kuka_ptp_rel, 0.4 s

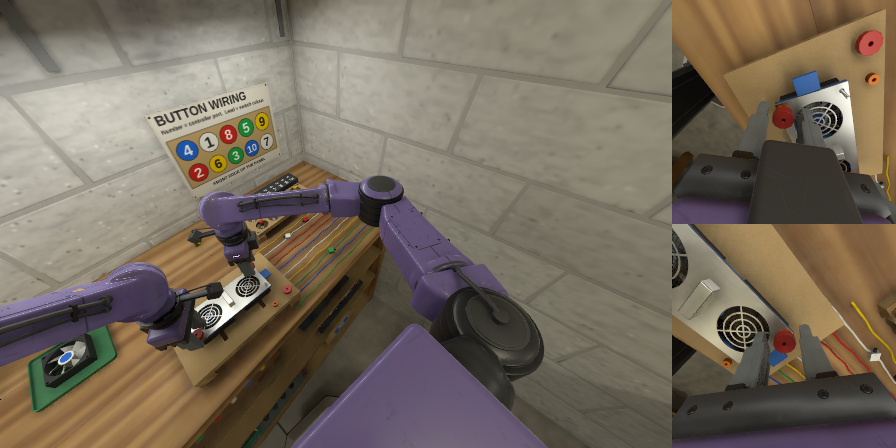R joints 87 28 91 88 -58 -108 -153, 534 -83 98, 0 0 -100, 92 -39 0, 36. L joints 131 19 43 111 -41 -62 148, 438 85 97, 0 0 -100, 92 -39 0, 36. Torso joints 773. Base. Camera 112 -51 630, 53 -44 -72, -63 -77 0

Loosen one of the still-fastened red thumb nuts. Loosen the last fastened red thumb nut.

R: PTP_REL {A1 4.90, A2 0.18, A3 -6.27, A4 0.56, A5 1.76, A6 5.50, A7 42.99}
L: PTP_REL {A1 -7.49, A2 6.01, A3 8.26, A4 -0.13, A5 -6.04, A6 -9.09, A7 -38.22}
